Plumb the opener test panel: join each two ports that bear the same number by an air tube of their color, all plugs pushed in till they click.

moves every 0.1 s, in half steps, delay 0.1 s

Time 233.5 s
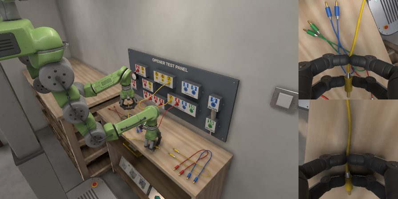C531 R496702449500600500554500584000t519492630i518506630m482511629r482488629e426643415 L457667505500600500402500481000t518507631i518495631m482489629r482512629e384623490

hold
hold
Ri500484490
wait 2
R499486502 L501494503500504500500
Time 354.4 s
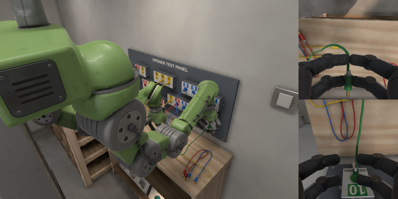C531 R568657432513598511435500576021t518482631i518519630m482519631r482481631e511615368 L507657430510599509434500575000t519508631i518494631m482489630r482512629e429618407

R519502404499492502500 L571500451512500507500
R526508404498470503500 L579498461514500508500
R532510403492446505500 L581498476514500508500
R527514402490428506500 L581498501512500507500
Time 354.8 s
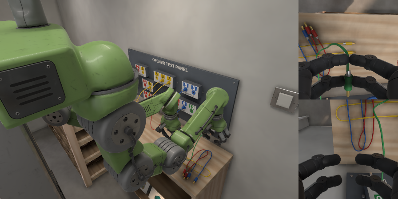C531 R571657411511599512427500569020t518482630i518518630m482519631r482482631e509619356 L522657421504598518434489575000t519508631i518494631m482489630r482512629e445615405

R520518403490416506500 L578498525511502504500
R505526408489410503500 L571498549510502503500
R490532418488408500500 L557498564506500501500
R477534433489408498500 L533498578503500499500
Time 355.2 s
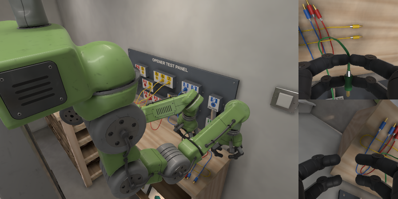C531 R576661390502600509401500516020t518482630i518518630m482519631r482482631e510618348 L539657425498596527436479574000t519508631i518494631m482489630r482512629e464608405

R471530446489414498500 L508500588
R475522464490434497500 L484502590
R481514482495456497500 L472502588
R490506494497478498500 L476504581
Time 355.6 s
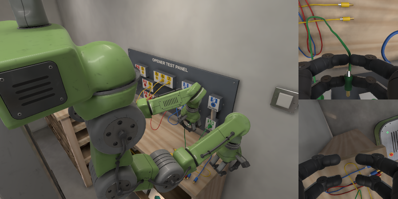C531 R572668378500600502410500457020t518482630i518518630m482519631r482482631e504619342 L543658442498596527436478573000t519508631i518494631m482489630r482512629e468606412

R497500498 L486508571
L495506553
L498504531
L498500515
